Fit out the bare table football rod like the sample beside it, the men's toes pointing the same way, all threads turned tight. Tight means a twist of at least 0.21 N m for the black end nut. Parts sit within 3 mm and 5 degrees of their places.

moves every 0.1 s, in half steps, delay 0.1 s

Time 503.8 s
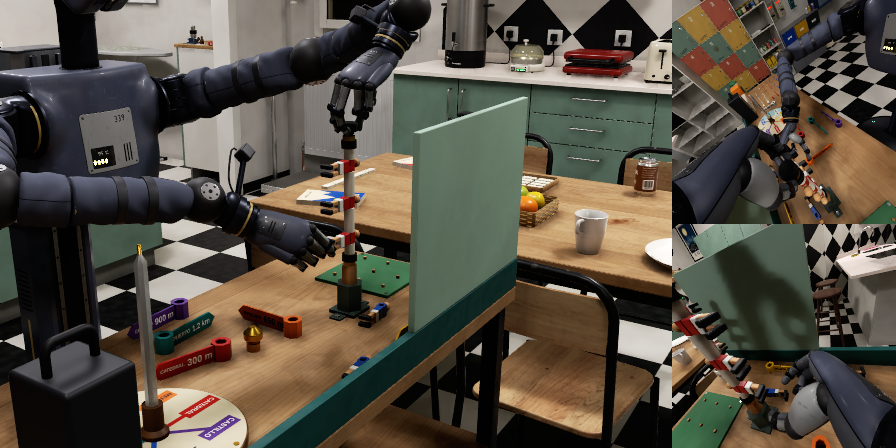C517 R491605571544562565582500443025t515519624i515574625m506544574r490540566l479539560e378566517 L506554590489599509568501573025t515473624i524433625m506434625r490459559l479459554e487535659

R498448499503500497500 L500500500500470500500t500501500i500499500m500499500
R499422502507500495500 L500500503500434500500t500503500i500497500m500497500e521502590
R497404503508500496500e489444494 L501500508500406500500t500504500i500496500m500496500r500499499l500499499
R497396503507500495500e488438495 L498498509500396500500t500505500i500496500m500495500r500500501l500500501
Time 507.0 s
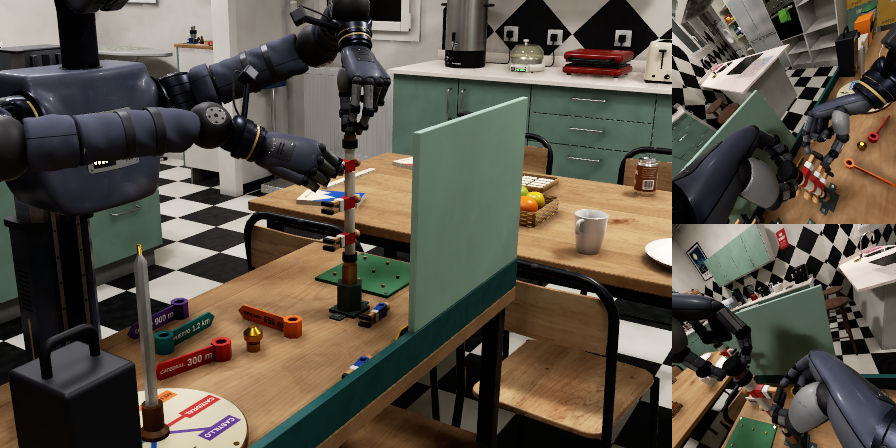C517 R496571578548553570582500443016t515525624i515568625m506544574r490540566l479539560e382549519 L506555590487599496471500596024t515473624i524434626m506434625r490458556l478459551e490531689

L501500496498604499500
L500500497500604500500t499494499i499503499m500502500
L498500496500596500500t499496499e476492379
R498500499 L497500497500558500500t500498500i500501500m500501500
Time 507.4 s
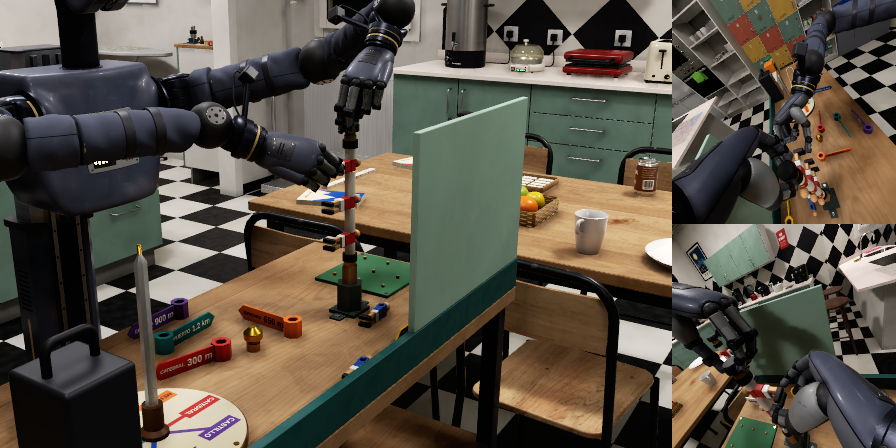C517 R496571578548553570582500443016t515525624i515568625m506544574r490540566l479539560e382550519 L506555590487599507553501585024t516473624i524433625m506434625r490457556l478458551e489536664

L499500502501510498500t500501500i500499500m500499500
L503500505501458498500t500501500i500498500m500498500
L503500505501418498500t500503500i500497500m500496500e520498605
L501500506500398500500t500504500i500496500m500496500
